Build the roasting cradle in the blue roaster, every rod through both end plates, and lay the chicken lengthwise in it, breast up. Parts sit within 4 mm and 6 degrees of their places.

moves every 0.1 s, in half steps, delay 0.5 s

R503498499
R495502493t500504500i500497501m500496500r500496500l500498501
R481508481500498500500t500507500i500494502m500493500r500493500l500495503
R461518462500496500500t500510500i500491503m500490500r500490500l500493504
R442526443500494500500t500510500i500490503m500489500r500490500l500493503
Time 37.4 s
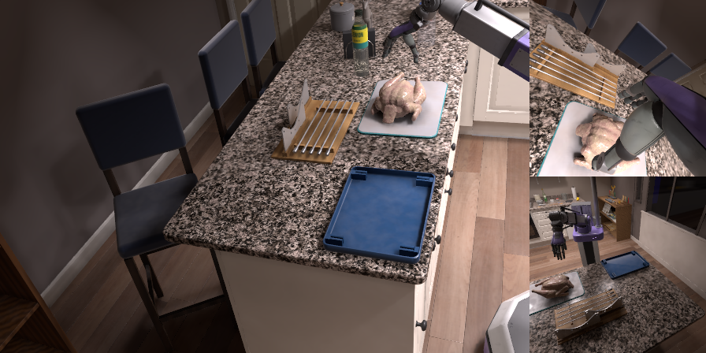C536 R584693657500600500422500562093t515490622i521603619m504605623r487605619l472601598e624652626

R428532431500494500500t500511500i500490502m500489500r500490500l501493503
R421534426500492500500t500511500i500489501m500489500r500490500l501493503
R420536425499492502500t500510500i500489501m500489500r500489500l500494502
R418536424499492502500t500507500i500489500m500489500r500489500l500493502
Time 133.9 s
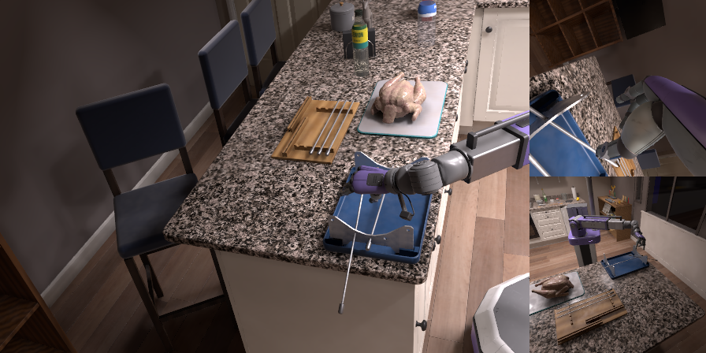C536 R527724520479579557407466514055t515499624i519597621m505540600r492531578l482532570e587693502

R500508504495506493500t500508500i500492502
R499516506491510486500t499510500i499491503
R498522508488512480500t499510499i499491500
R500528509486514475500t500510493i500491495
R499530511484514474500t500511487i500491489
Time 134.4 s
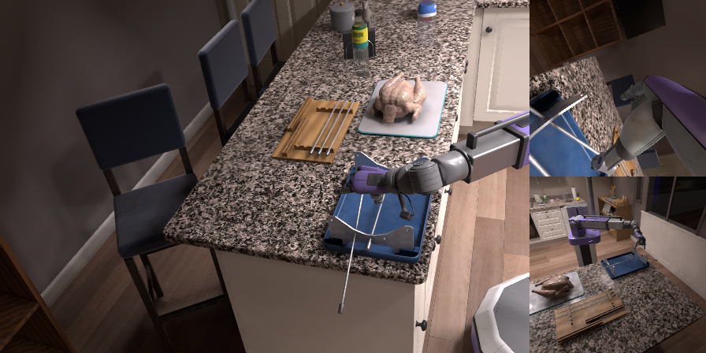C536 R527724520479579557407466514064t515490622i516603619m506537588r492531578l482532570e587693502

R499530511486516475500t501509487i501491485
R498530512486514475500t501509491i501491489
R502536514490512481500t501509494i501490494
R504540518493508487500t501510496i501490498
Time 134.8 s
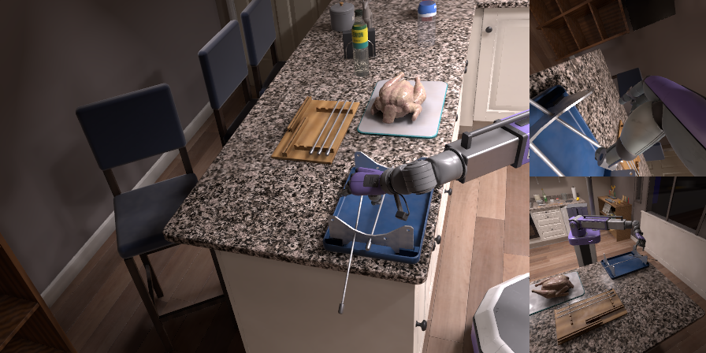C536 R527728521491584553405476522045t515503622i515590621m506537587r492531578l482532570e581692502

R508540520497504494500t501510497i501490499
R507532517t501511499i501490500
R505520512i501495500
Rt500504500
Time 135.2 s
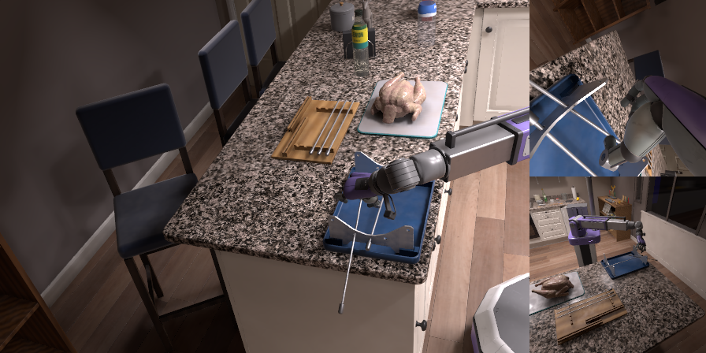C536 R527735523511589545405495532026t516516607i516578606m506537587r492531578l482532570e572691504

Rt500497499i501497498m500499498r500500498l501500499
Rt500495500i500498500m501500500r499500500l500500501
Rt500499500i500498500l500500501
Rt500504500m500500501
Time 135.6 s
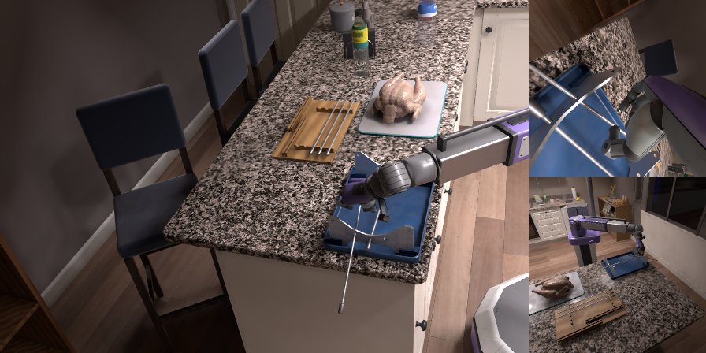C536 R528741526516589543406500535009t517527604i518567605m506536587r492531578l482532570e571696507

Rt500503500
R504500502t500502499i500497499m500500499r501500498l501500499
R504508505t500501500i500500499m500501500r500500499l501500500
R504514509t500501500i500501500
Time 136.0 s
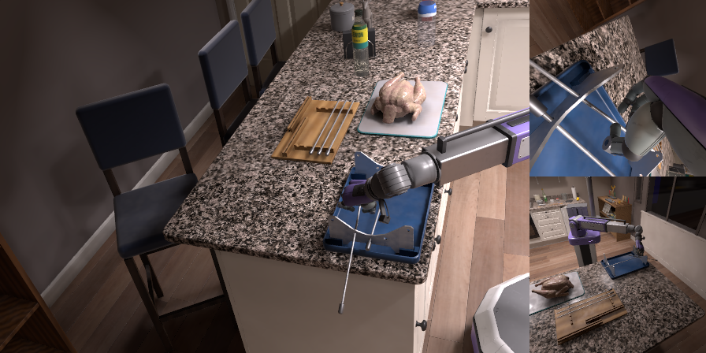C536 R528743526516589543406500535007t517528604i518563605m507536586r491531578l482532570e572697507

R503518511m500500501
R504514509
R504508505
hold
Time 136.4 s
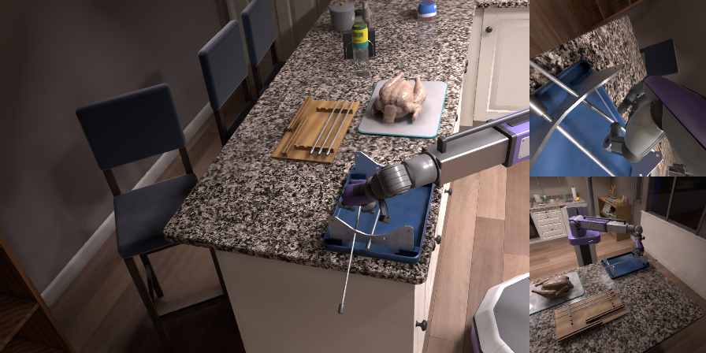C536 R528743526515589543406500535002t517532604i518562604m507536586r491531578l482532570e572697507

R502500501t500501500i500499500
Rt500504500i500496499
Rt500505500i500495499
Ri501495499
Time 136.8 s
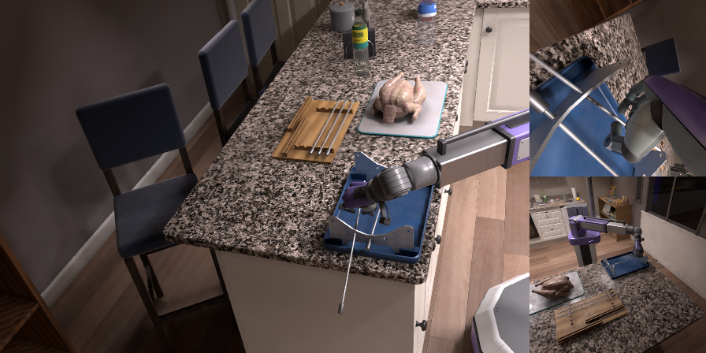C536 R529746528515589543406500535002t517532604i518563605m507536587r491531578l482532570e572700509

Ri501496499
Rt500502500i501496499
Rt500502500i500496499
Rt500501500i499500500
Rt500501499i500498499m500499498r500500498l501500499
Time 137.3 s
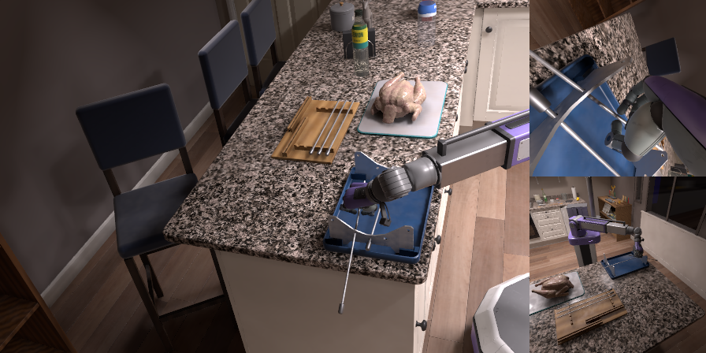C536 R529747528515589543406500535000t517535604i519560604m507536587r491531578l482532570e572700509

Rt501502498i501497498m500498496r501499496l501499496
Rm500498496l502499496
Rt500504498i501496498m500498496r500499496l502499496
Rm500498496r500499496l501500496
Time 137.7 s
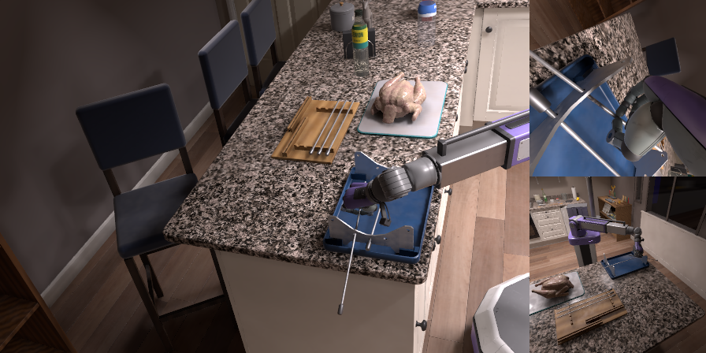C536 R529747528515589543406500535000t517538604i519555603m507536587r491531578l482532570e572700509

Rm500498496r500499496l501499496
Rt500504498m500499496r500499496l501500497
Rm500499496r500499496l501500497
Rm500499496r500499496
hold
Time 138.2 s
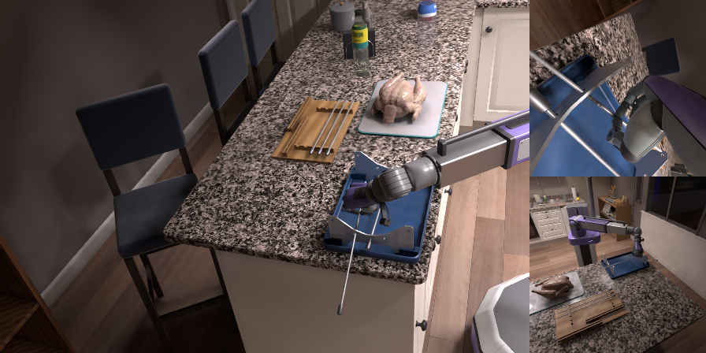C536 R529747528515589543406500535000t518539603i520554602m507534582r492530574l483531565e572700509

Rm500500498r500500497
hold
R501498503497500501500
R503500504492500503500m500501498r500500497
R503504504488500505500
R503506506486502506500
R503506506483502507500
R503506506483502507500
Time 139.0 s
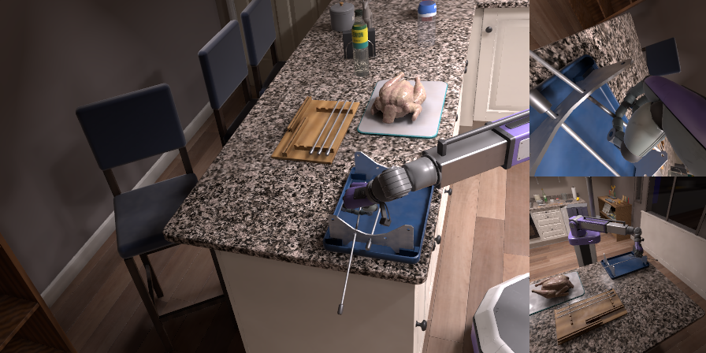C536 R529747528515589543406500535000t518539603i520553602m507532574r492529568l484530559e572700509

R504508505482500509500
R503508506482500509500
R506508510482502509500
R510508521483502507500
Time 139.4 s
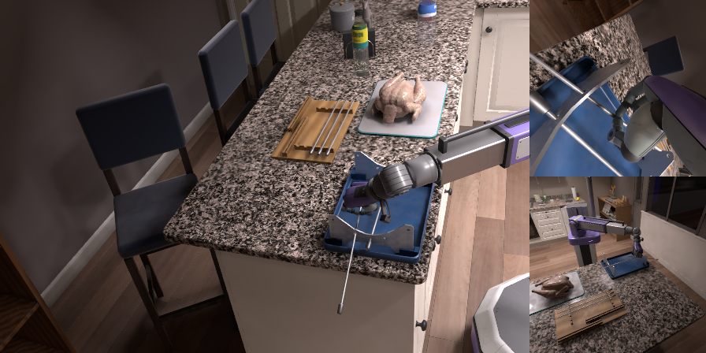C536 R529748528513593535406500535000t518539603i520553602m507533573r492529567l484530559e574700513

R517506538483500507500
R525506560481500506500
R532506573480500508500
R533508580483500507500
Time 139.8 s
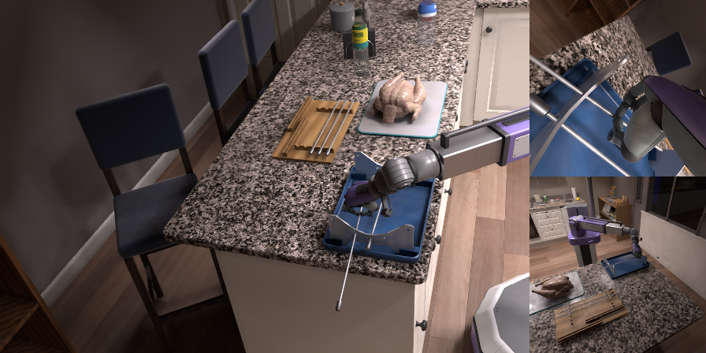C536 R529749528509596525407499536000t518539603i520553602m507533573r492529567l484530559e576700517

R533508580486500506500
R532508577488500505500
R530508572489500503500
R527504561
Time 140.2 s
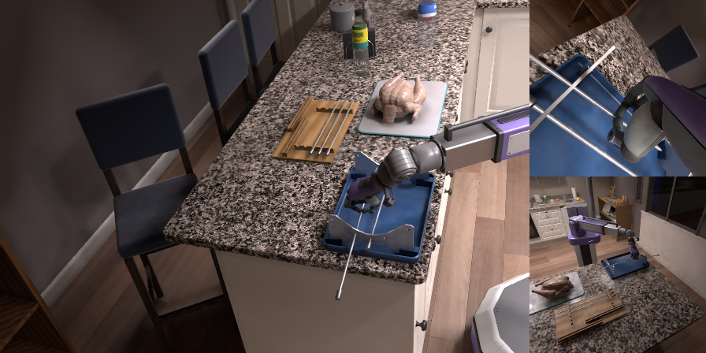C536 R532751536504599512407500537000t518539603i520553602m507533573r492529567l484530559e583701531

R520500544
R512498524
hold
hold
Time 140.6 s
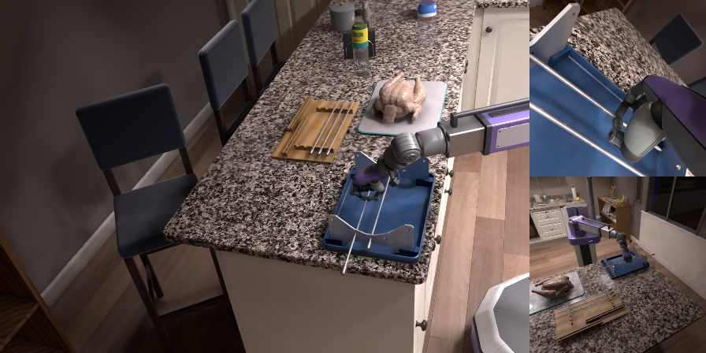C536 R537753549500600503407499537000t518539603i520553602m507533573r492529567l484530559e589702544

hold
R503498504499500502500
R503500508
R508500520
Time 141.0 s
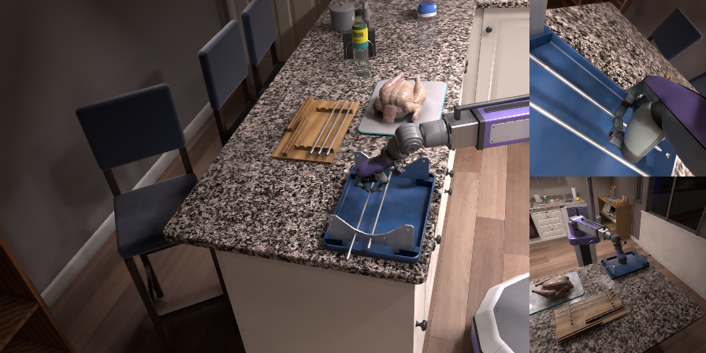C536 R541754558500600500407500536000t518539604i520553602m507533573r492529567l484530559e594703552

R512498529
R516498531
R513498527
R508498515
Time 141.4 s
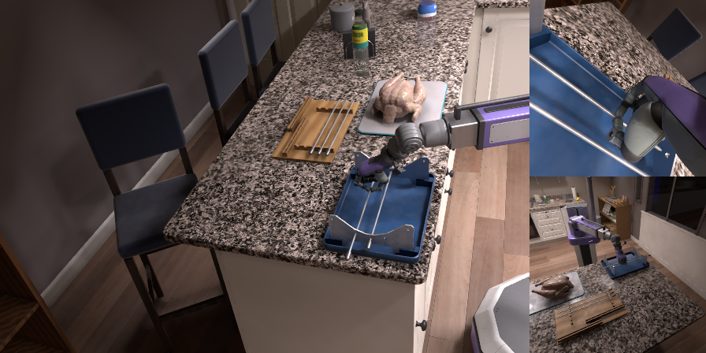C536 R541754559499600500407499536000t518539604i520553602m507533573r492529567l484530559e594703553

hold
hold
hold
R506498510503500499500
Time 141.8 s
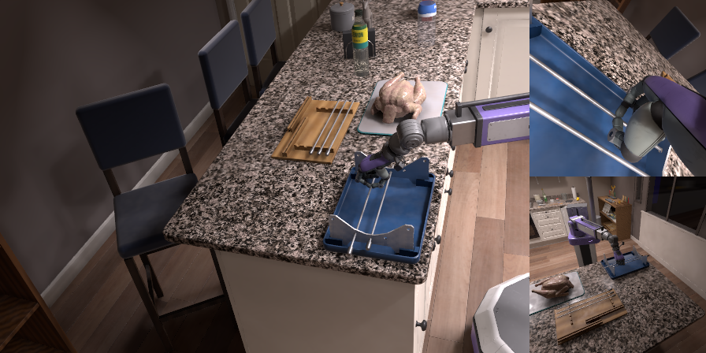C536 R543754563499600500407499536000t518539604i520554602m507533573r492529567l484530559e596703556

R509498518506500497500
R511498526509500496500
R512498529512500495500
R511498526511500497500
R511498522511500497500
R507498513t501505497
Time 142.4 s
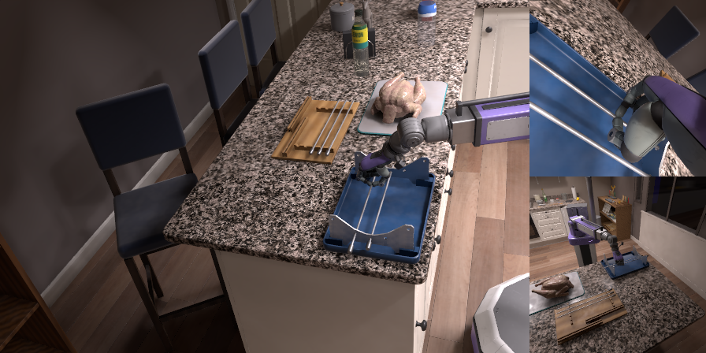C536 R544754566500600501407499536000t518539604i520554602m507533573r492529567l484530559e597703558

Rt501503498i500498499l500501500
Rt500501499i500499500r500500499l500501500
R502498501t499500500i500501500r500500501l500500501
Rt500499500r500500501l500499501
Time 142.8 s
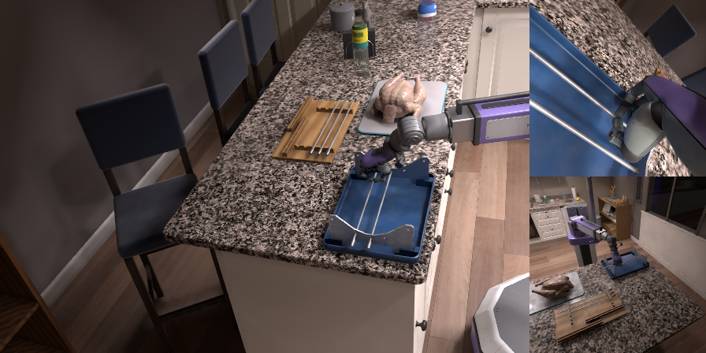C536 R546754571502600508407499536000t518539604i520554602m507533573r492529567l484530559e597703559

Ri500501500
Rt500498500i500502501m500500502r500500501l500500501
Rt500494500i499507502m500501507r500500503l500501504
Rt500493500i499508502m500502510r499500503l500500505
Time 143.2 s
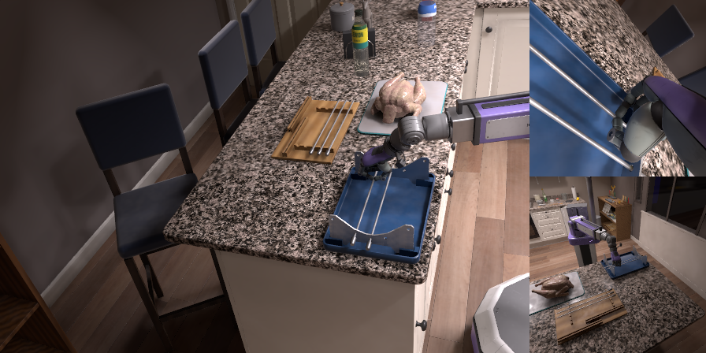C536 R546754572503599510407499536000t518539604i520554603m507533573r492529566l483531558e597703559

Rt500496500i499506501m500503509r499500503l500500506
Ri499503500m499502507r499501503l500501507
Ri499501500r500501503
Rm500501502r500501503l500502505
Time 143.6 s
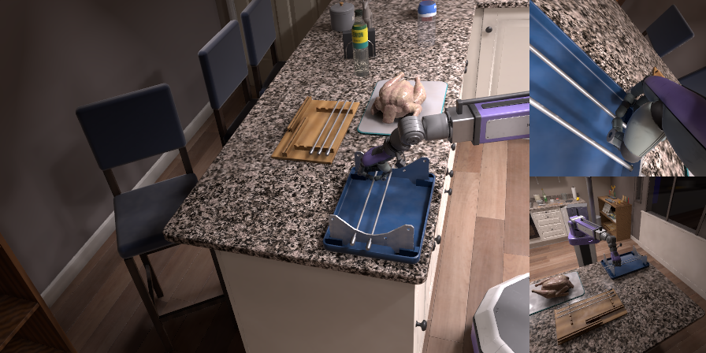C536 R546754572503599510407499536000t518537604i520556603m507533574r492529568l483530560e597703559

Rm500501501r500501503l500501502
Rl500501502
Rr500501501l500501502
hold
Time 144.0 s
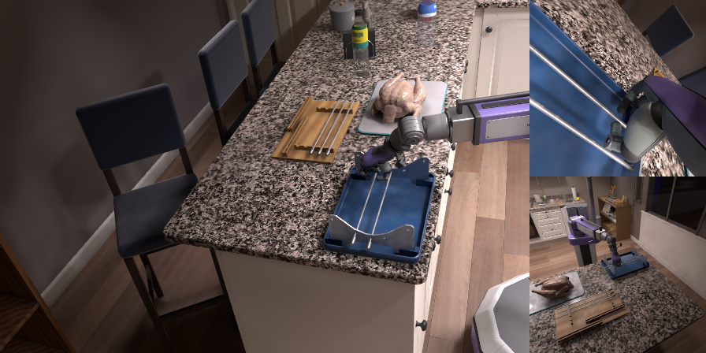C536 R546754572503599510407499536002t518532604i519563605m507535584r492529573l482531565e597703559

hold
R503482499
R501462498
R500444496
R499432497
R499416497
R501406498
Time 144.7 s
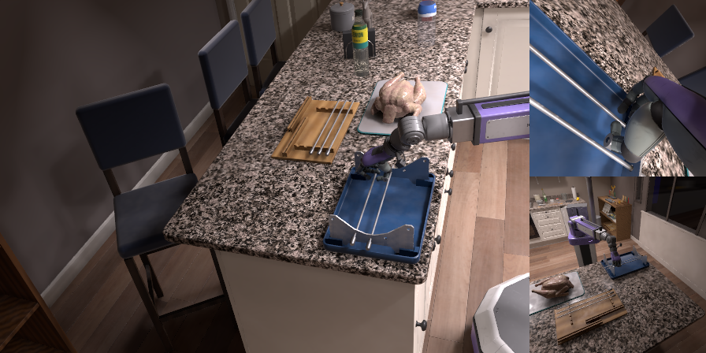C536 R546754572503599510407499536002t518532604i518563605m506536586r492531578l482533570e597703559

R501416498
R501438498
R501466498
hold
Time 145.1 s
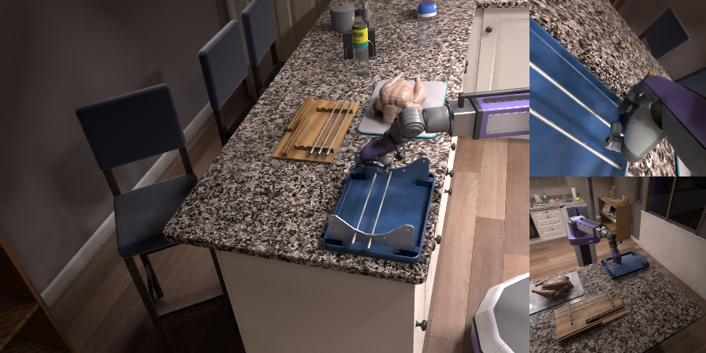C536 R546743571503599510407499536002t518532604i518563605m506536586r492531578l482533570e597692559

hold
hold
Rt500499501i500501502m500500501
Rt500493508i499510510m499505508
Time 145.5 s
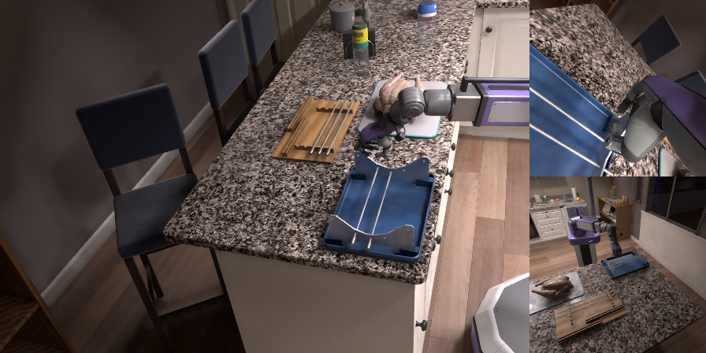C536 R546729571503599510407499536002t518532604i518563605m506536586r492531578l482533570e596683558

Rt500479516i501524515m498520527
Rt499469516i504534511m498547534
Rt499469509i504528503m501556525
Rt498478503i505516500m502546510
Rt499488500i503506499m502526501
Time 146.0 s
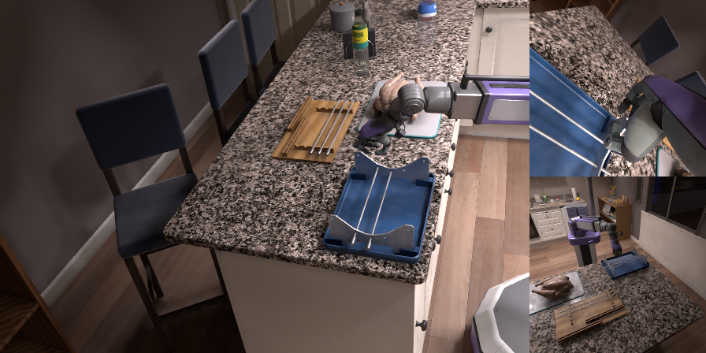C536 R546728570503599510407499536004t518532604i518564606m506536587r492531578l482533570e596682558

Rt498495500
hold
R499498511t499504500i500497501m500497500
R493498528t500508500i500494502m500492500
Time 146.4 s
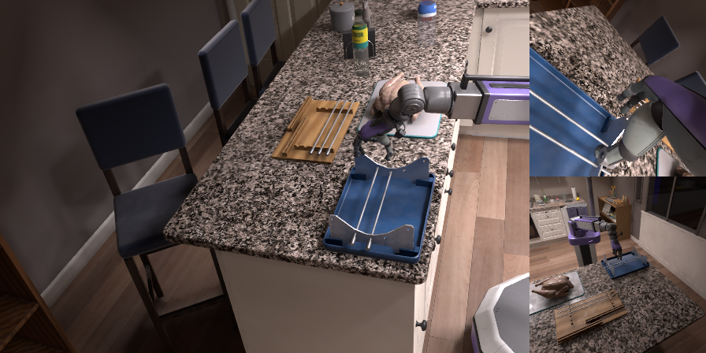C536 R546728570503599510407499536081t517498622i521600619m505588623r492531578l482533570e596682558

R484500553497500501500t500510500i500491503m500490500
R476500578t500510500i500490503m500490500
R468502596497500501500t500510500i500490502m500490500
R465502608497500501500t500511500i500490501m500489500
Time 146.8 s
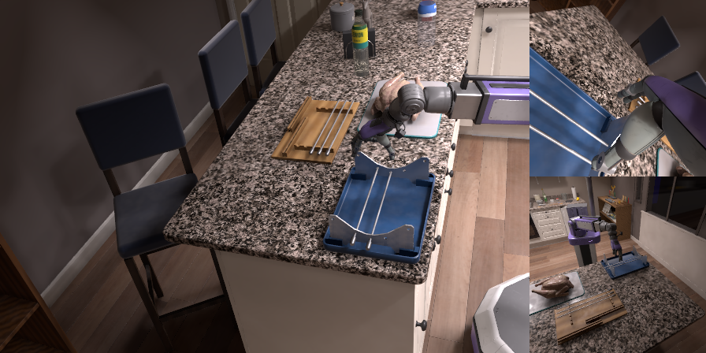C536 R545728571503599510407499536093t515491622i524603619m506604623r492531578l482533570e596682559

R465502612496502503500t500509500i500490501m500489500
R465504612t500507500i500490500m500489500
R463506611498500504500t500506500i500490500m500489500
R464510610497500501500t500506500i500492500m500489500
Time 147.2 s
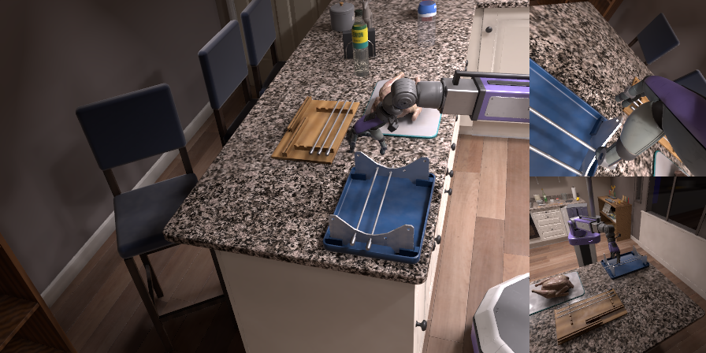C536 R542728581503600508407500536076t515502622i524592622m506593623r492531578l482533570e593682566

R464512610t500506500i500492500m500489500
R465516608498502504500t500507500i500491500
R465520608498500504500t500507500i500492500m500493500
R466524609496500503500t500508499i500492499m500495499
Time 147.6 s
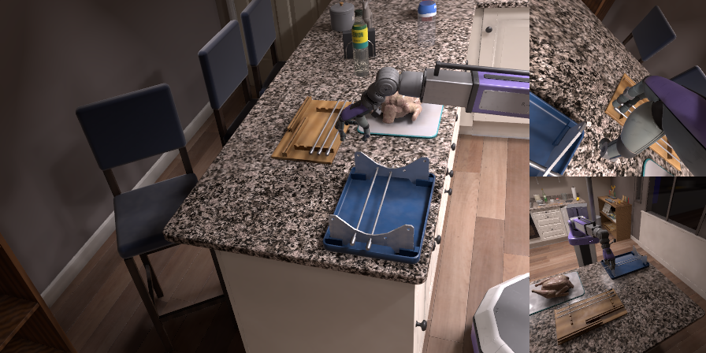C536 R533729605502600506407500537048t515514622i524578623m506577623r492531578l482533570e583682589

R466526609t500509499
R466528609496502503500t500505500
R467530604t500504500
R467528602i500501500
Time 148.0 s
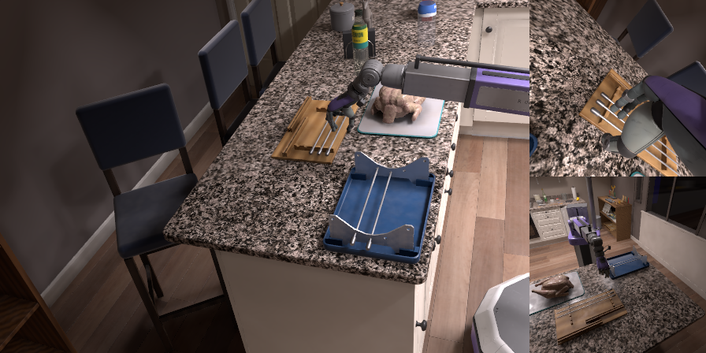C536 R526732623502600504407500537031t515521622i524568623m506567623r492531578l482533570e577684603

R474524586499500502500t500504498i499500500m500497499r500499498l501500499
R482516565t500501500i500502501m500500501r500500499l501500500
R489508539499500502500i500503500m500501500
R497502519t500504500i500499500m500499500r500500498l500500499
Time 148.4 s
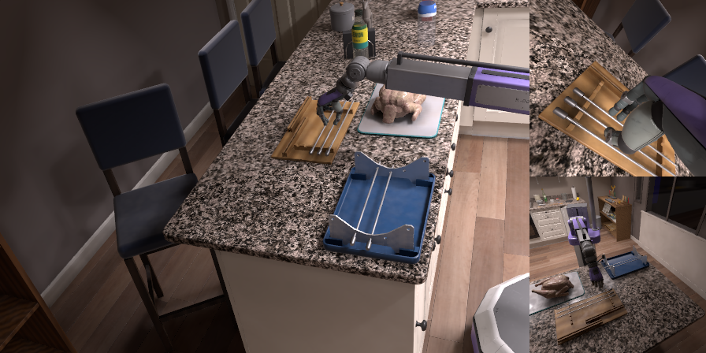C536 R518739647501600501407500537017t515530622i524562622m506562623r492531578l482533570e567690628

R500498504t500500501i500498500m501500500r499500500l500500501
Rt500502500i500497500m500499500l500500501
Rt500499500i500499500m500501500r500500501
hold
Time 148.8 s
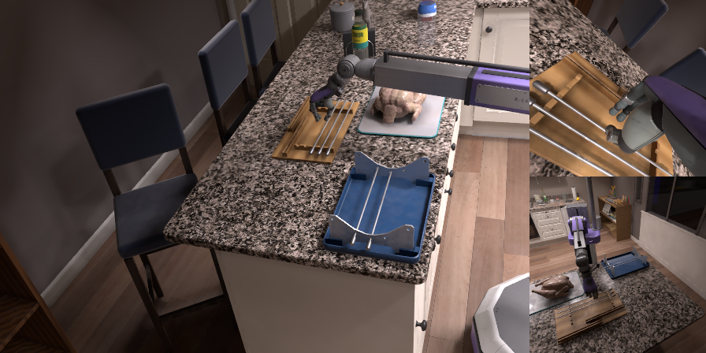C536 R513743660500600500407500537015t515532621i523564623m506562623r492531578l482532570e562693639

hold
hold
R504496497
hold
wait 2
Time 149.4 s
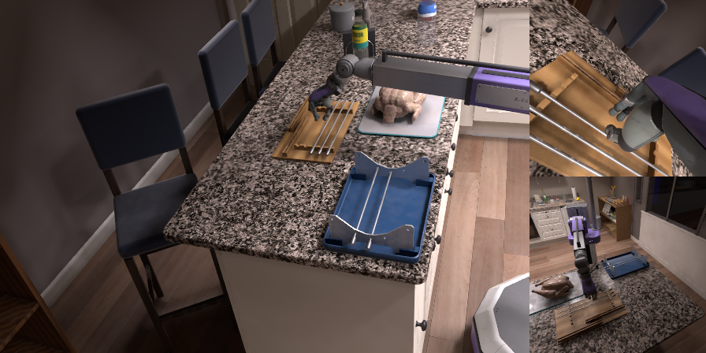C536 R513743661500600500407500537014t515533622i523562623m506562623r491531578l482532570e561693641

R504518502
R504538502
R504554502
R503552499
R503546499
R503540499
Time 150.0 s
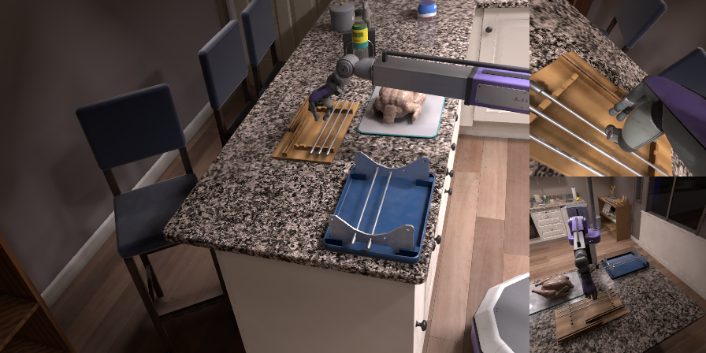C536 R513743661500600500407500537014t515533622i523562623m506562623r491531578l482532570e562693641

R502524501
hold
hold
Rt500501500i500498499m500499500
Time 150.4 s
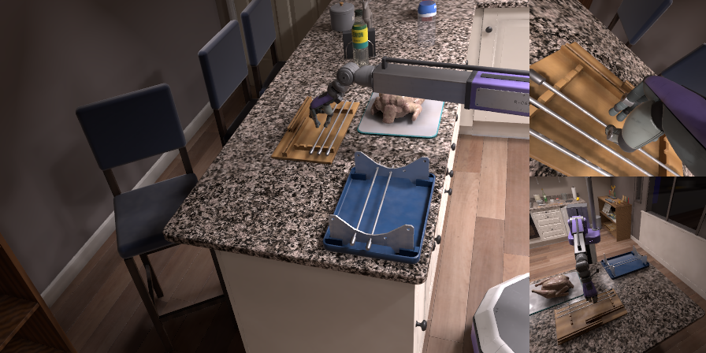C536 R513753661500600500407500537014t515533622i523562623m506562623r491531578l482532570e562703641

Rt500505500i500495499m500496500
Ri500497499
Ri501500500m500496500
Rt500504500i500499500m500496500
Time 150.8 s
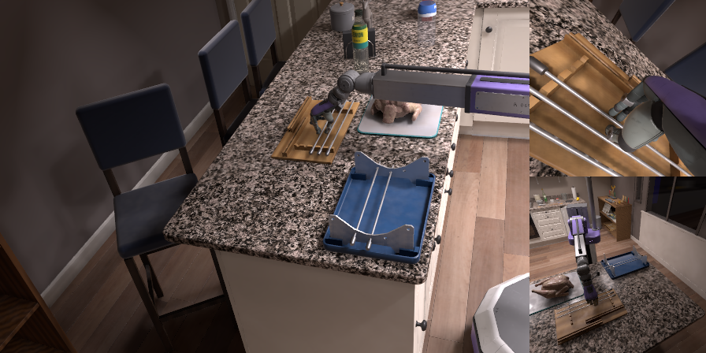C536 R513757661500600500407500537014t515533622i523562623m506562623r491531578l482532570e562706641

Ri500496499m500496500
Rt500499500i500495499m500501500
Ri500498500m500501500
Rt500506498m500497499r500500498l501500499
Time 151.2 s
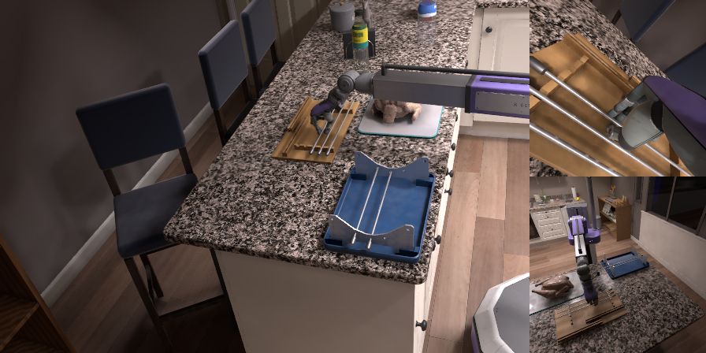C536 R513757661500600500407500537007t515537622i523558622m506559623r491531578l482532570e562706641

Rt500508498i499498500m500495499r500499496l501499497
Rl501499496
Ri499497499r500499496l501499496
Rr500499496l501499496
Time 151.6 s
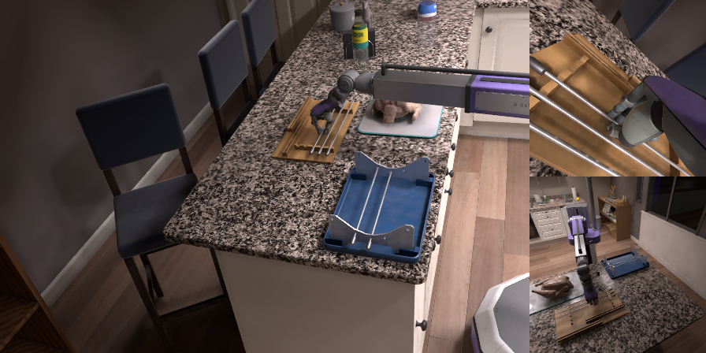C536 R513757661500600500407500537004t515538622i524556622m506557623r491531578l482532570e562706641

Rm499496498r500499496l501500497
Rr500499496l501500497
Rr500499496
hold
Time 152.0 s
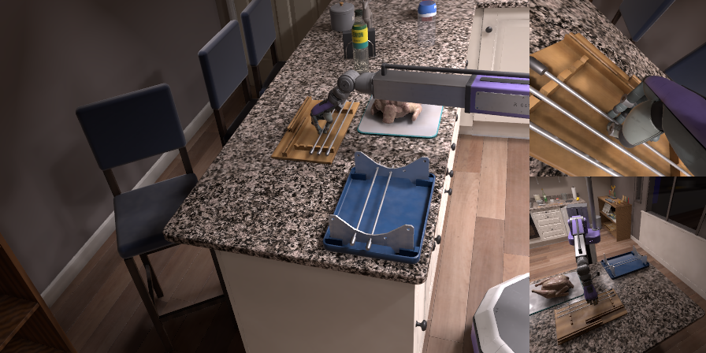C536 R513757661500600500407500537002t515539622i524556622m507556623r492531576l482531567e562706641

hold
R503480499
R503462499
R503446499
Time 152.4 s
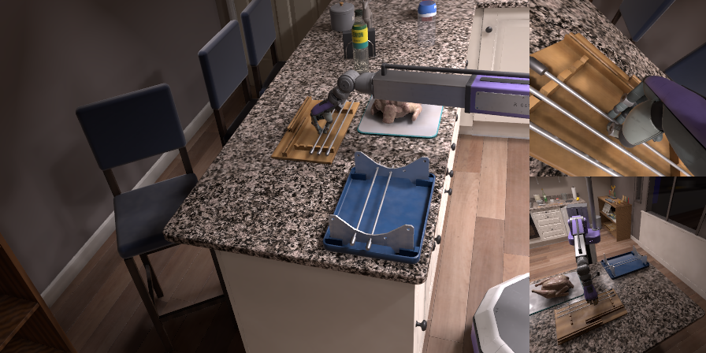C536 R513757661500600500407500537002t515539622i523556621m506556623r492530571l483531563e562706641

R502436501
R504424502r500500498
R504412497
R509406482
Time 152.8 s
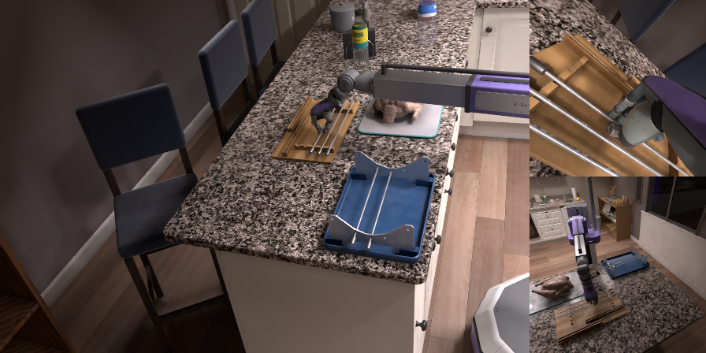C536 R513755661500600500407500537002t515539622i523556621m506556623r492529569l483531561e562703641

R516408461
R528430429
R535458406
R539478390
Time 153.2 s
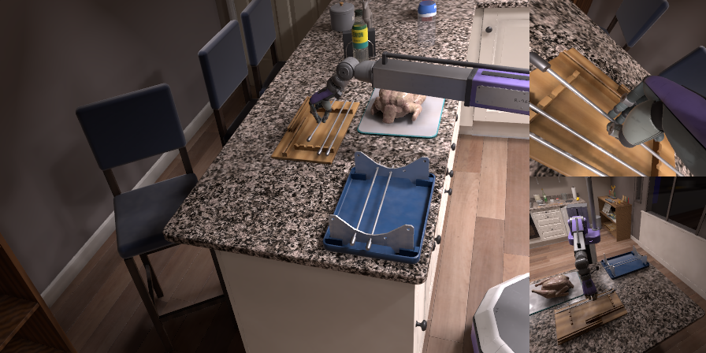C536 R513741661500600500407500537002t515538622i523556621m506556623r492529569l483531561e562692641

R540486388
R541488386
R541488386
R541488386
